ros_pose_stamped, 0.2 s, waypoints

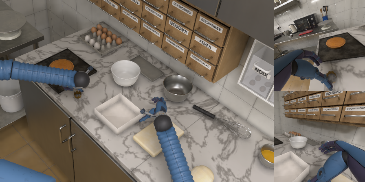R 857 149 143, 4 66 -75, 93 24 26, 116, tips 15 -27 139, 23 111 142, 6 111 142, -11 112 137. L 699 564 84, 38 17 -91, 43 -90 1, 70, tips 15 0 143, 24 -85 142, 6 -85 142, -9 -31 70. Camera -82 -590 1430, 54 48 -70, 72 -69 9
right_pose: {position: {x: 0.8569, y: 0.1491, z: 0.1432}, orientation: {x: -0.537, y: -0.765, z: -0.301, w: 0.186}}
right_gripper: {position: 0.1162}
right_thumb: {thumb_x: 0.0152, thumb_y: -0.0270, thumb_z: 0.1387}
right_index: {index_x: 0.0230, index_y: 0.1108, index_z: 0.1422}
right_middle: {middle_x: 0.0060, middle_y: 0.1110, middle_z: 0.1421}
right_ring: {ring_x: -0.0105, ring_y: 0.1116, ring_z: 0.1374}
left_pose: {position: {x: 0.6994, y: 0.5636, z: 0.0840}, orientation: {x: -0.952, y: -0.219, z: -0.210, w: 0.043}}
left_gripper: {position: 0.0699}
left_thumb: {thumb_x: 0.0152, thumb_y: 0.0002, thumb_z: 0.1427}
left_index: {index_x: 0.0240, index_y: -0.0846, index_z: 0.1421}
left_middle: {middle_x: 0.0062, middle_y: -0.0847, middle_z: 0.1423}
left_ring: {ring_x: -0.0087, ring_y: -0.0314, ring_z: 0.0704}

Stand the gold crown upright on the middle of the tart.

right_pose: {position: {x: 0.8566, y: 0.1491, z: 0.1433}, orientation: {x: -0.537, y: -0.766, z: -0.301, w: 0.186}}
right_thumb: {thumb_x: 0.0159, thumb_y: -0.0273, thumb_z: 0.1391}
right_index: {index_x: 0.0231, index_y: 0.1107, index_z: 0.1422}
right_middle: {middle_x: 0.0061, middle_y: 0.1109, middle_z: 0.1421}
right_ring: {ring_x: -0.0106, ring_y: 0.1115, ring_z: 0.1375}
left_pose: {position: {x: 0.7131, y: 0.5675, z: 0.0659}, orientation: {x: -0.952, y: -0.218, z: -0.209, w: 0.047}}
left_thumb: {thumb_x: 0.0151, thumb_y: 0.0017, thumb_z: 0.1420}
left_index: {index_x: 0.0240, index_y: -0.0844, index_z: 0.1421}
left_middle: {middle_x: 0.0062, middle_y: -0.0845, middle_z: 0.1423}
